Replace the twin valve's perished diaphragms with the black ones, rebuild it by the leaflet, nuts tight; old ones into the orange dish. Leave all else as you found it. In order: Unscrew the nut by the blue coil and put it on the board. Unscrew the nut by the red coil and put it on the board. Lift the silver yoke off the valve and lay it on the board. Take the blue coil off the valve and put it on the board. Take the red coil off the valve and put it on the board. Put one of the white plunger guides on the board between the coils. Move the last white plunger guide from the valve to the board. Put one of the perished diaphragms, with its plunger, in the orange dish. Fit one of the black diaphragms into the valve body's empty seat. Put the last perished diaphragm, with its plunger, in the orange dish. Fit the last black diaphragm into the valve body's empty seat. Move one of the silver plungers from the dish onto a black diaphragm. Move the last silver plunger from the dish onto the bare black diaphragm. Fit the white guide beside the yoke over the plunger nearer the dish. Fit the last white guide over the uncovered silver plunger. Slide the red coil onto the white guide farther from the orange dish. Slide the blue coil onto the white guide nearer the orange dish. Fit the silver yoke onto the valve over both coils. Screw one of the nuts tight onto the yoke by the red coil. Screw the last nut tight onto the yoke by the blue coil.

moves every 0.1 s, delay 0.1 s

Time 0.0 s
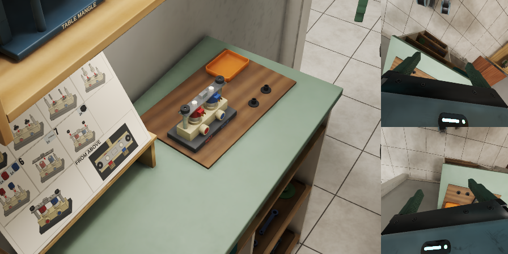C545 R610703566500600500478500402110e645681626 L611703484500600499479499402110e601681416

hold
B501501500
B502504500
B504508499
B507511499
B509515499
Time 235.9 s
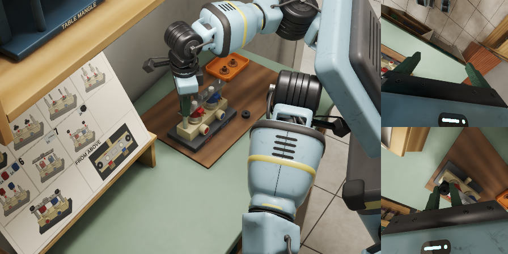C545 R496743511500600499488501599024e565695544 L544703417500600499474499403110e530681350

hold
hold
R502501500501500499510
R502501500501500499506
R501500500
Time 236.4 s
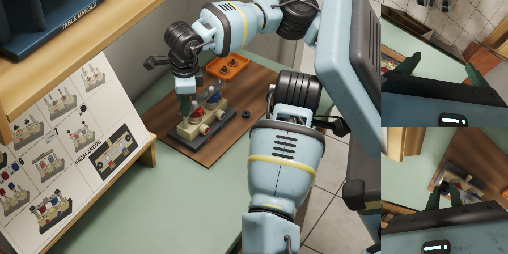C545 R496743511500600500493500600028e565695544 L544703418500600499474499403110e530681350

hold
R500500500499488500500e500498500
R500500500499469500500
R500500500500456500500
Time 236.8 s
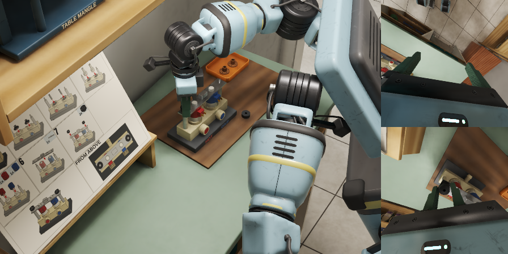C545 R496743511501600500479501598030e565694544 L544703418500600499474499403110e530681350

R499500500500452500500
R499500500500452500500
R500500500499451500500
R501500500499451500500
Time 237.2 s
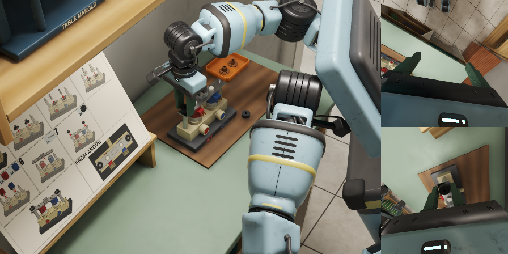C545 R496743511501600500420501560030e564697544 L544703418500600499474499403110e530681350

R500500500500452501500e500501501
R499500500500452501500
R500500500500451500500
R500501500500451500500
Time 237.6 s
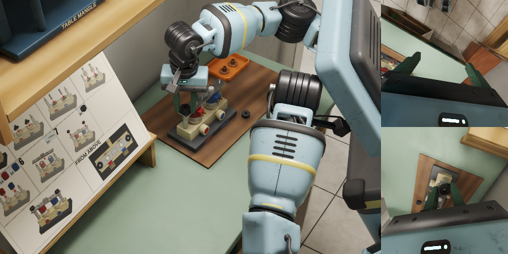C545 R496743511500600500400500501030e564697545 L544703418500600499474499403110e530681350

R500500500500451500500
R500500500500451500500
R500500500499452500500
R500500500499452500500e500499500
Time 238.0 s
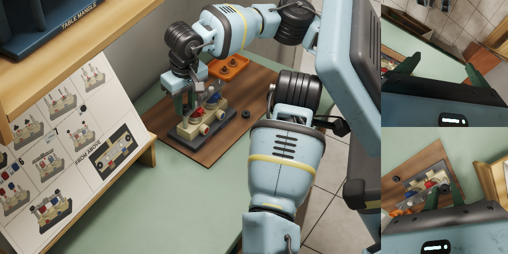C545 R496743511500600500425500433030e564700545 L544703418500600499474499403110e530681350

R500500500500451500500
R500499499500462500500
R500500499500482500500
hold
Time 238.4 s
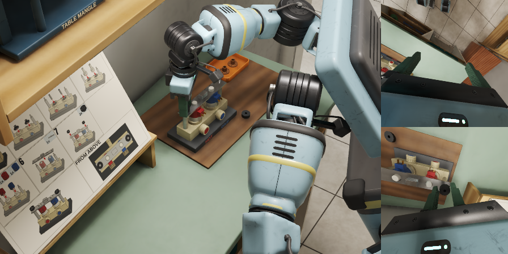C545 R496743511501600500483500402030e563700545 L544703418500600499474499403110e530681350

hold
R500500501500500500489
hold
R500500500
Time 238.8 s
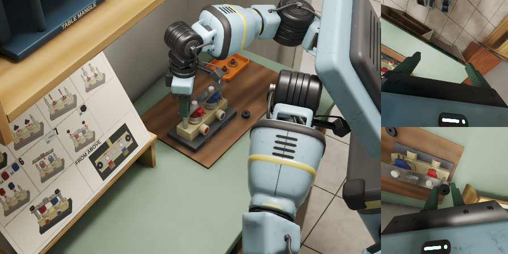C545 R496743511501600500487500401025e563700545 L544703418500600499474499403110e530681350

hold
R500500500500513500500
R500500500500535500500
R500500500500550500500
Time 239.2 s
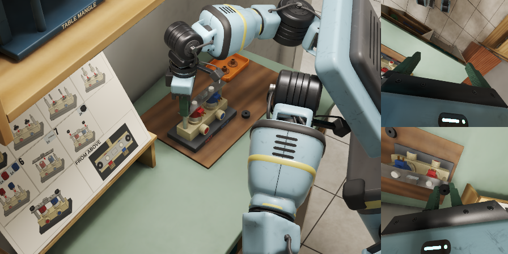C545 R496743511501600500480500402024e563700545 L544703418500600499474499403110e530681350

R500500500501555500500
R500500500501556499500
R500500500500555499500
R500500500500556500500e501492499
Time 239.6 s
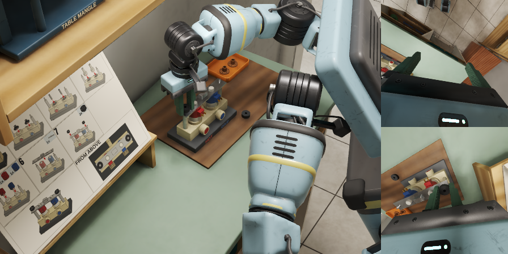C545 R496743511500600500416500445024e564699545 L544703418500600499474499403110e530681350

R500500500501556500500
R500500500501555499500
R500500500500555499500
R500500500500556500500
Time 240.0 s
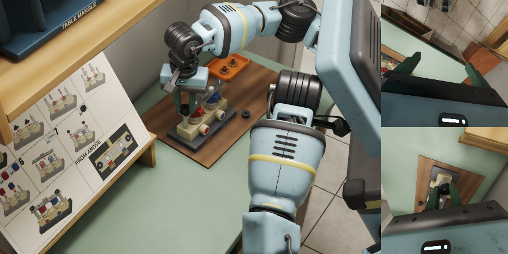C545 R496743511501600500403500525024e564697544 L544703418500600499474499403110e530681350

R500501500500556500500
R500501500500555500500
R500501500500556499500e501494498
R500501500500543499500
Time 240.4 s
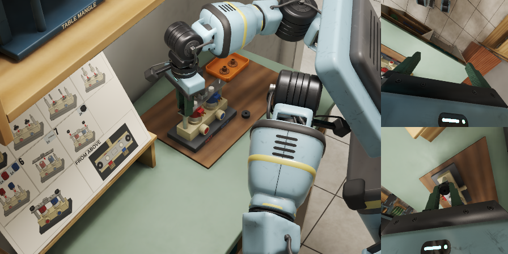C545 R496743511500600500454500589024e564696544 L544703418500600499474499403110e530681350

R501501500500521500500
R500501500500505500510
R500501500500500500506
R500500500
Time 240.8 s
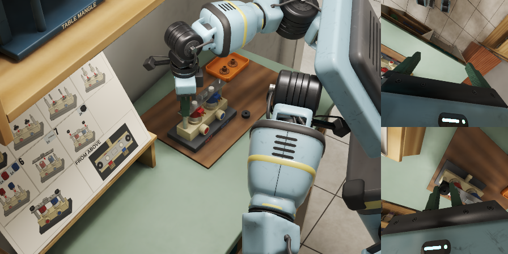C545 R496743511500600500492500600029e565694544 L544703418500600499474499403110e530681350

hold
R500499500500487500500
R500500500500465500500
R500500500500450500500
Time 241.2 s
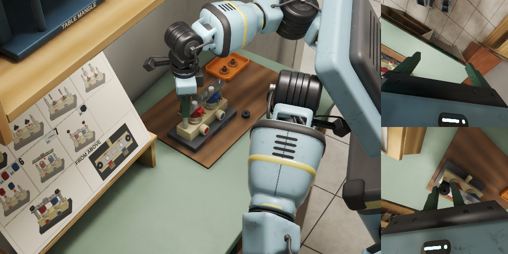C545 R496743511500600500484500599030e565694544 L544703418500600499474499403110e530681350

R500500501500445500500
R500500500500444500500
R500500500500445500500e501502501
R500500500500444500500
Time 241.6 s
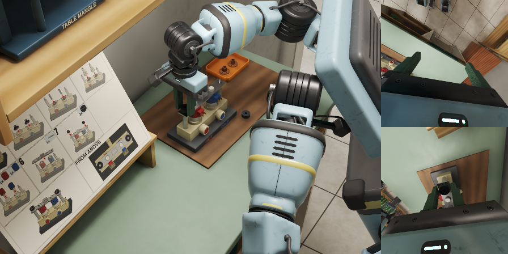C545 R496743511501600500419500559030e564697544 L544703418500600499474499403110e530681350

R500500500499444500500
R500501500499444500500
R500500500500445500500
R500500500500445500500
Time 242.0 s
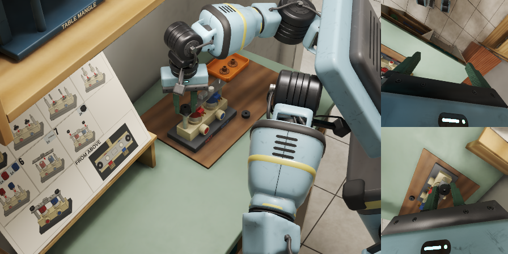C545 R496743511501600500402500479030e564699545 L544703418500600499474499403110e530681350

R500500500500444500500e500501500
R500500500500444500500
R500499500499445500500
R500501500499457500500
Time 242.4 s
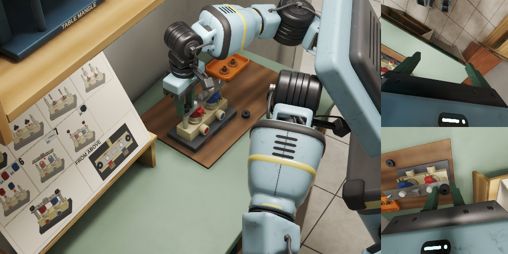C545 R496743511501600500450501413030e563700545 L544703418500600499474499403110e530681350

R500500500500479500500
hold
hold
R500500500500501500489
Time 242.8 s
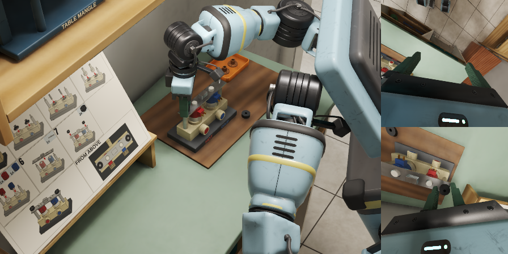C545 R496743511501600500487500401030e563701545 L544703418500600499474499403110e530681350

hold
hold
hold
R500500500500512500500
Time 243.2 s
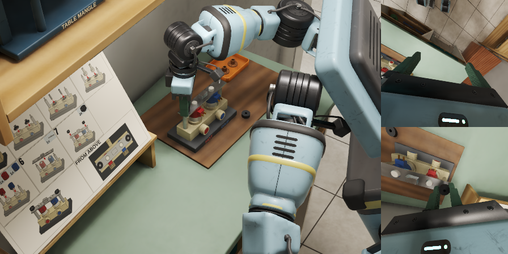C545 R496743511501600500486500401023e563701545 L544703418500600499474499403110e530681350

R500500500500534500500
R500500500500550500500e501495500
R500500500501556500500
R500501500501555500500
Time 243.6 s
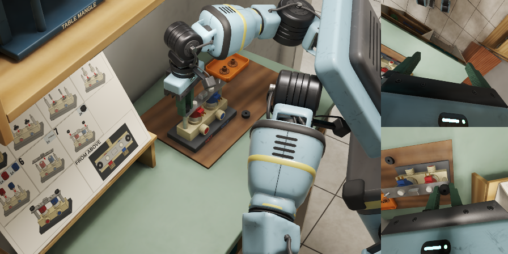C545 R496743511501600500437500422023e563700545 L544703418500600499474499403110e530681350

R500501500500555500500
R500501500500555500500
R500501500500556499500e501495499
R500501500500556499500
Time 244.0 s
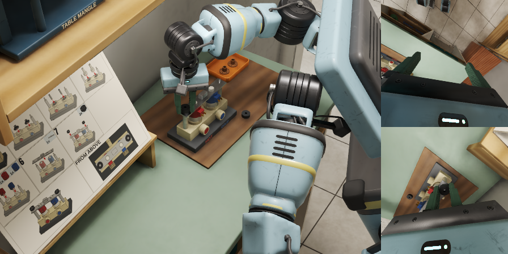C545 R496743511500600500400500494023e564699545 L544703418500600499474499403110e530681350

R500501500501556500500
R500501501501556499500
R500501501500556499500
R500501500500556500500e501493499
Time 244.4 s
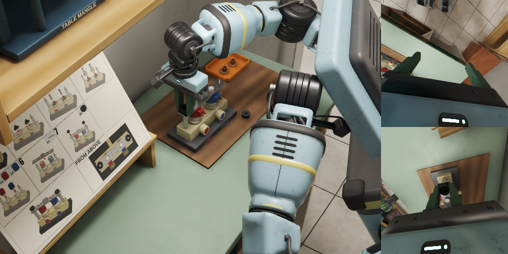C545 R496743511501600500429501570023e564697544 L544703417500600499474499403110e530681350

R500501500501556500500
R500501500500543499500
R501501500500521500500
hold
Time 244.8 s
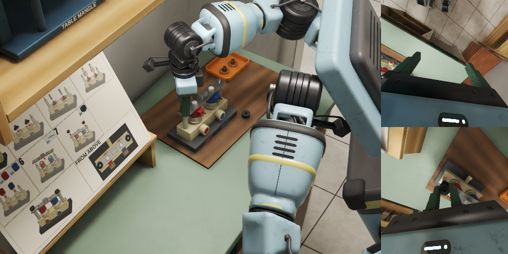C545 R496743511500600500490500600023e565694544 L544703418500600499474499403110e530681350

hold
hold
R500500500500500500500
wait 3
R500500500500500500510
R500500500500500500507
